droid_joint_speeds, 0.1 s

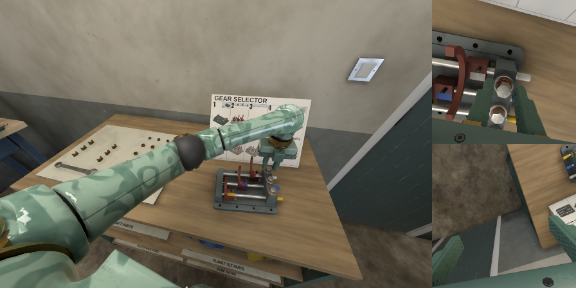R joints 142 31 -119 44 -128 156 121, 516 -369 481, 0 0 -100, 0 100 0, 110. L joints 76 -4 -65 59 103 -126 -66, 534 -30 101, 0 0 -100, 24 -97 0, 27. Torso joints 360. Base. Camera 137 30 524, 70 27 -66, 36 -93 0

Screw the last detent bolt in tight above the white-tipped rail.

[0.00, 0.00, 0.00, 0.00, 0.00, 0.00, 0.00, 0.00, 0.10, 0.05, -0.18, -0.01, 0.12, 0.13, 1.99, 0.76, 0.000, 0.000, 0.000, 0.00]
